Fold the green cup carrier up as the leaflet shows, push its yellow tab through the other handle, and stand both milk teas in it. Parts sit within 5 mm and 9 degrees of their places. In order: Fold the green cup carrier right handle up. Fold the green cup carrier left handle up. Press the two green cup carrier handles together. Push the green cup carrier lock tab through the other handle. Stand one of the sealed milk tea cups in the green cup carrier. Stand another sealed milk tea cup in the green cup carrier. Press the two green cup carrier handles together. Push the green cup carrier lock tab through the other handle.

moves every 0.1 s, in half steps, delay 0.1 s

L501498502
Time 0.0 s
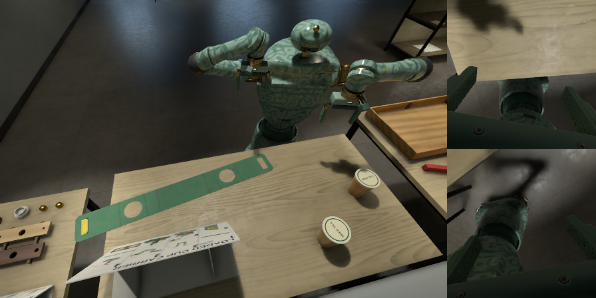C550 R531642452500600499400500509110e469621473 L614651409500600500400500509110e682607434

R501496502 L501496502
R500488504e500488507 L499488503e500484507
R500478504e501474513 L499478503e497470514
R500470504e501464518 L500468504e496460516
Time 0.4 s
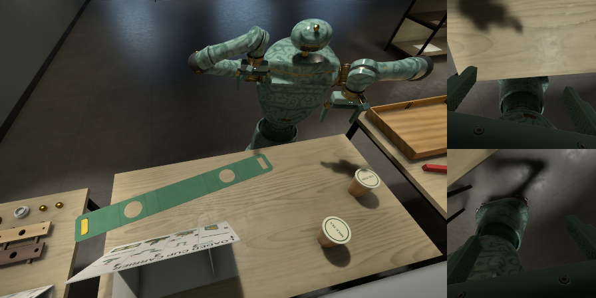C550 R531640452500600499400500509110e470618474 L614648409499600500400500509110e682604435

R500462504498500501500e501458518 L500462504e496456516
R501454502e502450520 L501454502498500501500e495450519
R501446502e505446520 L502446503e493446520
R499446503e505446520 L501444502e493448520
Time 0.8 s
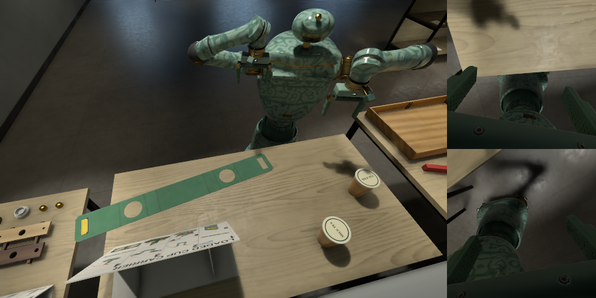C550 R531631453500600499400500509110e471608478 L614639410499600499400499509110e681594439

R499448503e504448519 L501448502e491450517
R501454502e503452517 L499454503e492454514
R501458502e502456515 L499460503e493458511
R500458500e502456515 L500460500e493458511
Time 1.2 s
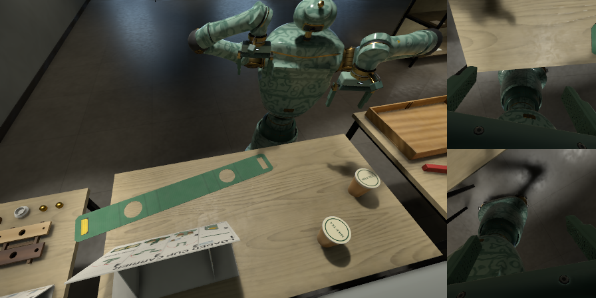C550 R531621453500600499400500509110e472598482 L614629410499600499400499510110e679584443

R500460500e502456515 L500458500e493458511
R500460500e503458512 L501458502e494460510
R501460502e503458512 L501462502e494462510
R501460502e503458512 L500462500e494462510
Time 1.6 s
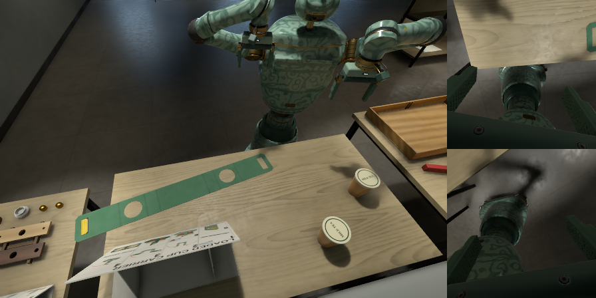C550 R531612453500600499400500509110e472588484 L614621410499600499400499510110e678575445

R500460500e503458512 L500460500e493462509
R500464500e502460511 L501462502e495462508
R500460500e502458511 L501460502e493460509
R501458502e502458511 L500458500e493460509
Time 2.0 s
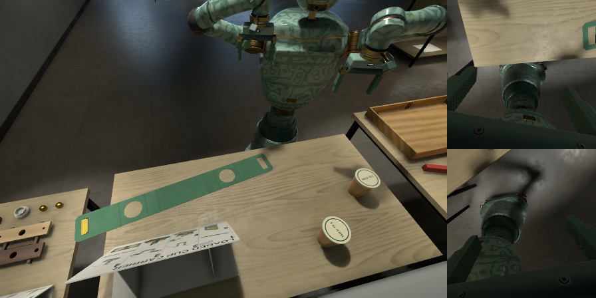C550 R531604453500600499400500509110e473580486 L614613410499600499400499510110e677567447

R501458502e502458511 L500460500e493460509
R500462500e502458511 L500462500e494462506
R500460500e502456511 L500460500e494460506
R500458500e502454511 L500458500e494458506
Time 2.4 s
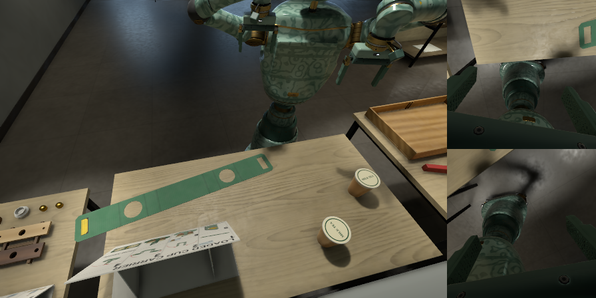C550 R531596453500600499400500509110e474570488 L614604409499600499400499510110e675559448

R500454500e503452510 L501456502e493456509
R500456500e503454510 L501456502500500500500e492460507
R500460500e502458508 L500460500e494464506
R500462500e502460508 L500462500e493464504
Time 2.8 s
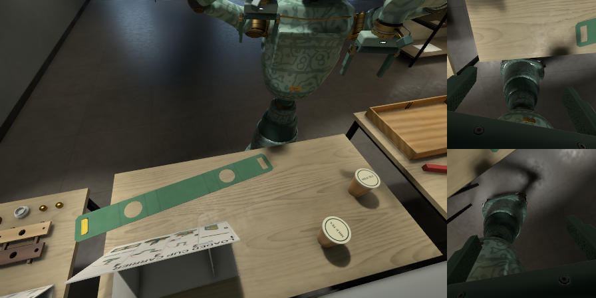C550 R531587453500600499400500509110e475561490 L614596409499600499400499510110e674551450

R500464500e501462506 L500464500e496464505
R500462500e501460506 L500462500e495464503
R500462500e502456508 L500462500500500500500e495462503
R500464500502500499500e500458507 L500466500e497464502
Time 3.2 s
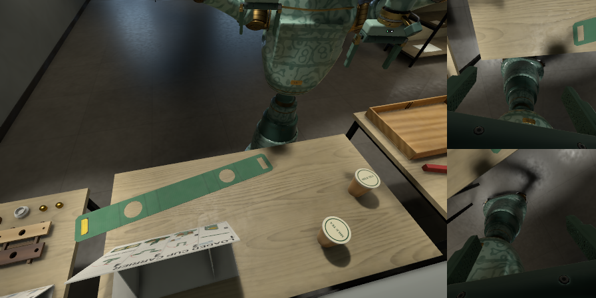C550 R531579452500600499400500509110e475552491 L614588409499600499400499510110e673543451

R500472500e499464505 L500474500e498468501
R500482500e499476503 L500482500e500478500
Re499490503
hold
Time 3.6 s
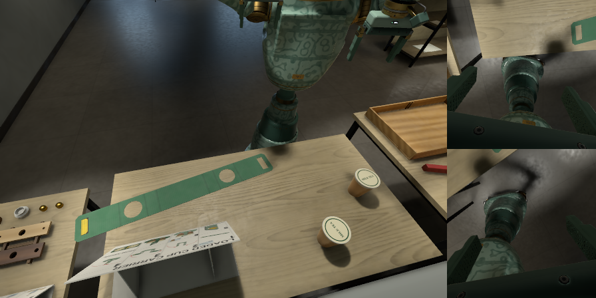C550 R531576452500600500400500509110e475547492 L614584409499600499400499510110e673539451

R500498500
hold
hold
hold
B500498501
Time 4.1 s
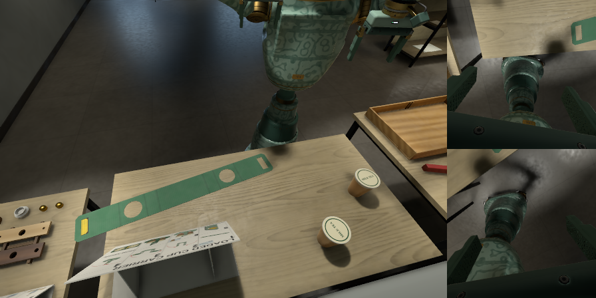C550 R530576452500600499400500509110e475547492 L614584409499600499400499510110e673539451

B501493503
B503488505
B504483507
B504478509
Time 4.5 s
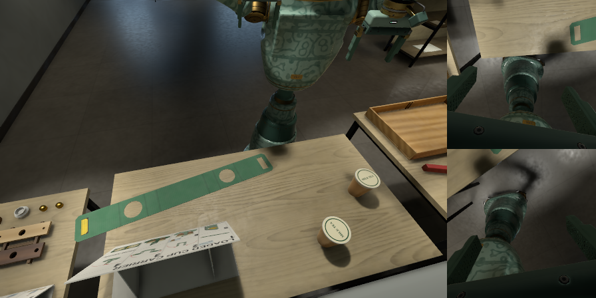C550 R527576451500600499400500508110e471547490 L611584409499600499400499508110e670539451

B505472512
B507468514
B508463515
B509459517
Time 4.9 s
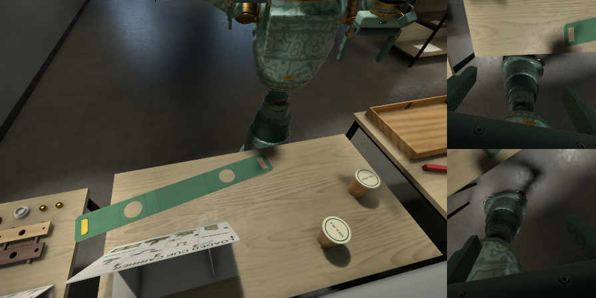C550 R517575447500600499400500504110e460547484 L602584408499600499400499505110e660539453

B510454519
B510451521
B511447522
B512444523
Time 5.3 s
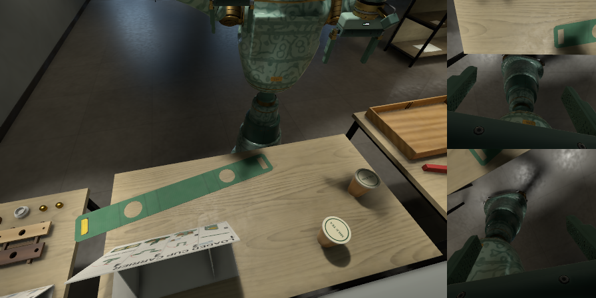C550 R502575440500600499400500498110e442547473 L589584406499600499400499499110e644539454

B513442524
L499500498 B513440526
B513437526
B514436527
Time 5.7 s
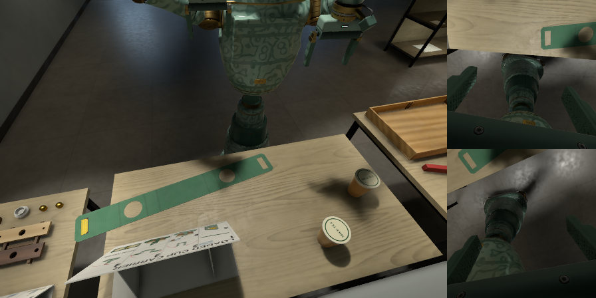C550 R483576429500600500400500491110e421547458 L573584402499600499400499491110e624539454

B514435527
B514434528
B514434528
B515435527
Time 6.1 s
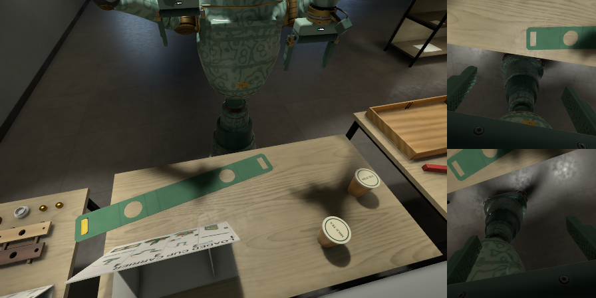C550 R464576417500600500401500483110e400547441 L555584396500600499401499483110e602539453

B514436527
B514437527
B513438526
B513440525
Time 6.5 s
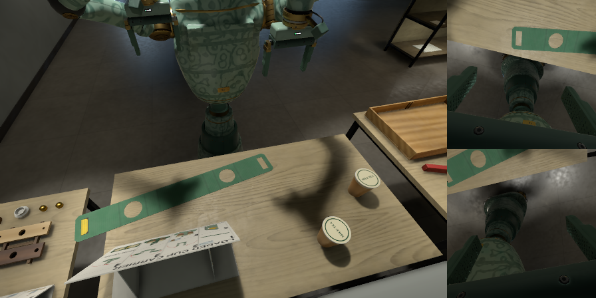C550 R446576403500600500403500476110e381547422 L539584390500600499403499476110e581539449

B512443524
B512446522
B511449521
B510452520
